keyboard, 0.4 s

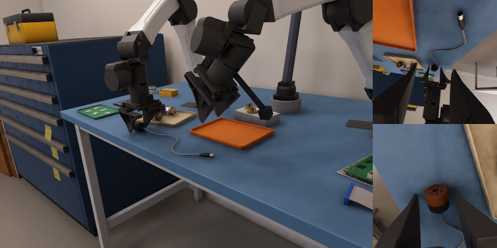R -178 291 857, 2 100 1, 75 -2 66, 54. L 45 211 662, -45 74 50, -74 1 -67, 54. Camera 308, -2 33 95, 100 7 0

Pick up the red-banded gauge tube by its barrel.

R> f1 x24
